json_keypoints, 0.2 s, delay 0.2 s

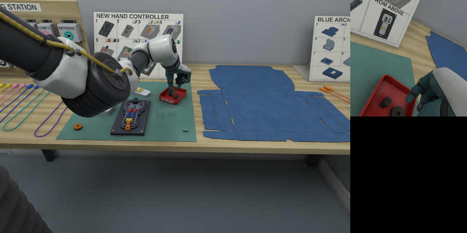R 497 -576 50, 1 -1 -100, 78 -62 1, 19, tips 15 23 124, 15 71 125, 6 43 73, -10 41 64, -21 39 58. Base. Camera -224 -463 458, 79 -12 -60, -14 -99 1
{"arm": {"points": [495.8, -574.9, 169.8, 481.5, -563.6, 49.7, 511.7, -587.7, 50.0], "thumb": [14.7, 23.2, 124.1], "index": [15.0, 70.9, 125.2], "middle": [6.3, 42.7, 72.7], "ring": [-10.2, 41.0, 64.4], "little": [-21.1, 38.7, 58.3]}, "base": [0.0, 0.0, 0.000]}

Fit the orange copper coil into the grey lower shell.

{"arm": {"points": [468.6, -506.8, 181.5, 452.3, -498.4, 61.4, 486.8, -516.1, 61.7], "thumb": [14.9, 23.5, 124.1], "index": [14.9, 70.6, 125.1], "middle": [6.2, 42.9, 73.3], "ring": [-10.2, 40.0, 65.4], "little": [-20.7, 38.8, 58.9]}}
